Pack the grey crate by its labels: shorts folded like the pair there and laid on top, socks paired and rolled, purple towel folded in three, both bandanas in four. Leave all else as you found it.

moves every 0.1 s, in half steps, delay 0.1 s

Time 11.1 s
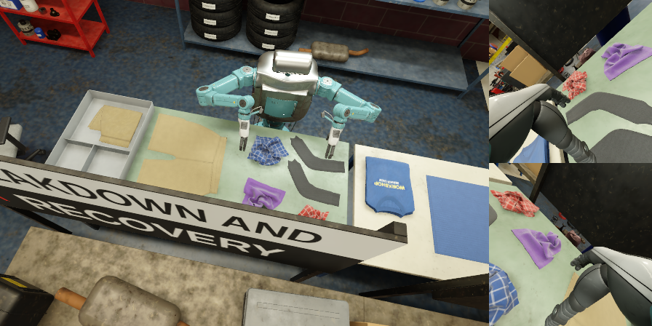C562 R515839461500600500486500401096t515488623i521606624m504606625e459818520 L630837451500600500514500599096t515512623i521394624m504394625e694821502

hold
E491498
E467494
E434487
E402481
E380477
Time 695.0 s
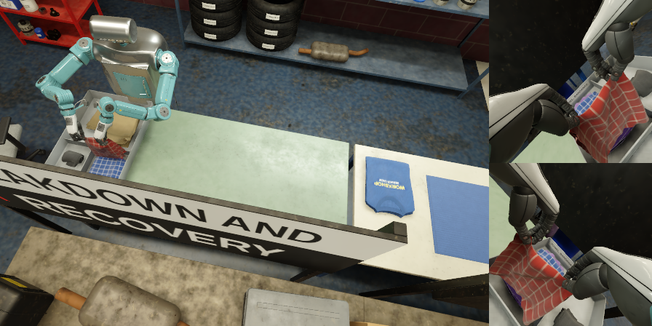C562 R298836458508600500501500400000t517547622i521558626m503552623e243816528 L328836453493600503536500593000t518454622i521441626m504451622e398828496

R498528474496500500500 L500528474496502502500e516500499
R498528474494500500500 L498528472496500502500
R498528472 L498528472496500502500
R496528470496500500500 L496528470496500502500
R496526470494500500500 L498528470496500502500
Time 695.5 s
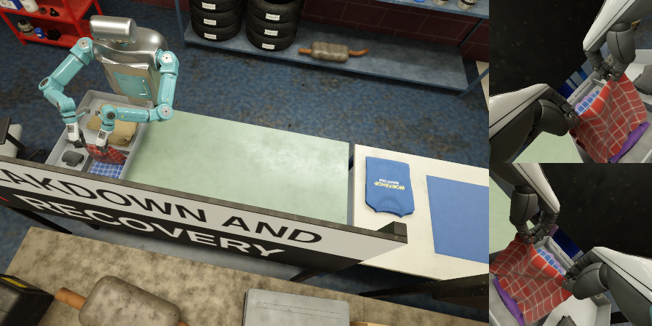C562 R297844451508600497502497400000t517546622i521558626m503552623e245820527 L328844446492600500536503593000t518454622i521441626m504451622e401829496

R496526472494500500500 L496526472494500502500
R496526472494500499500 L496526472
R496526470 L496526472494500502500
R496528470496500500500 L496526472
R496526472494500500500 L496526472494500502500
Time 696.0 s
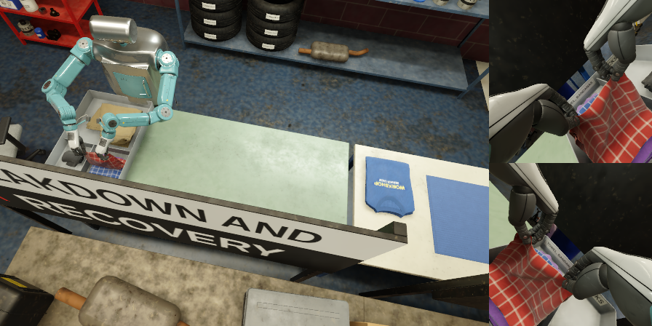C562 R296851443508599493502493400000t517546622i521558626m503552623e248823527 L327851438490599496536507593000t518454622i521441626m504451622e400831497

R496528474494502500500 L496526472494500502500
R496528474494502500500 L498528472
R498528474494500500500 L498530472496500500500
R498530474494500499500 L498530474494500502500
R496530474494500499500 L498530476494500502500
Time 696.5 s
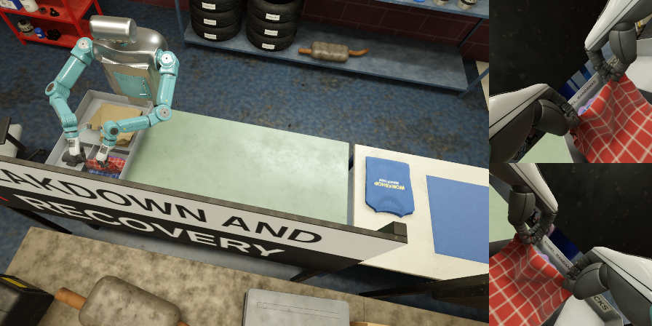C562 R295858436508599488501488401000t517546622i521558626m503552623e251826526 L326859430489599493536511593000t518454622i521441626m504451622e398832498

R496530474494500500500 L498530476494500502500
R498530476494500500500 L498530476494500502500
R496530476494500500500 L498530476494500502500
R496530474494500500500 L498530474494500502500
R498530474494500500500 L498530474
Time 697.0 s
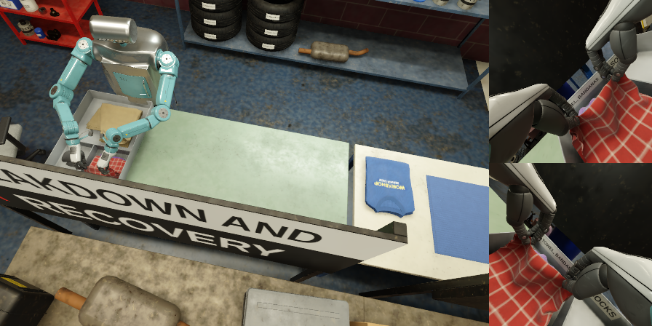C562 R295866429508598483501483401000t517546622i521558626m503552623e255830525 L326866424487598488536516592000t518454622i521441626m504451622e396834499

R498530474494500500500 L498530474494500500500
R498528474494500500500 L498528474494500502500
R496528474494500499500 L498528474494500502500
R498528472494500499500 L498526472494500502500
R498528472494500500500 L496528472492500503500
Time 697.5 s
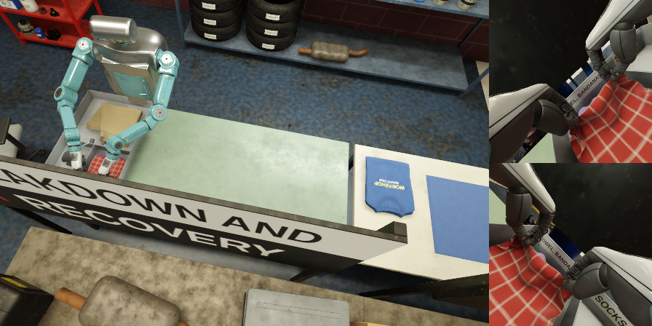C562 R294874422508597479502478402000t517546622i521558626m503552623e261832523 L325874417485598484536521591000t518454622i521441626m504451622e391834500

R498526472494500500500 L496528472e468480501
R496524472494500500500 L496526472494500502500e458468499
R496520476494500500500 L498520474
R499514482 L501514482
R499508490 L501508492498498500500
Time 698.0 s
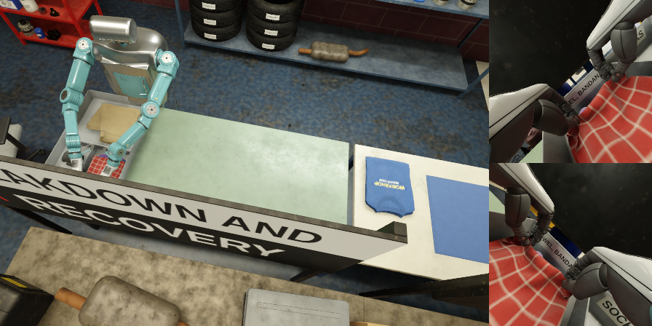C562 R293881415508596474502474404000t517546622i521558626m503552623e270831520 L324881409483596479535526590000t518454622i521441626m504451622e380827500

hold
hold
hold
hold
hold
Rt502524487i499475489m501494497 L500498500t501475486i499524489
